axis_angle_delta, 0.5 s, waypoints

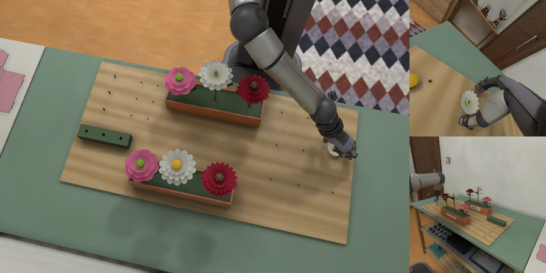R 491 240 813, 0 1 -100, 39 92 1, 61, tips 12 3 104, 20 77 105, 5 78 105, -9 34 55. Base. Camera 886 -65 1859, -31 -8 -95, -21 98 -1

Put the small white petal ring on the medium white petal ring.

position: 0.0 0.0 -0.6; rotation: -0.12 -0.89 0.44 0.1; gripper: 6.1; thumb: 0.0 -0.1 0.0; index: 0.0 -0.1 0.0; middle: 0.0 -0.1 0.0; ring: 0.0 0.0 0.0
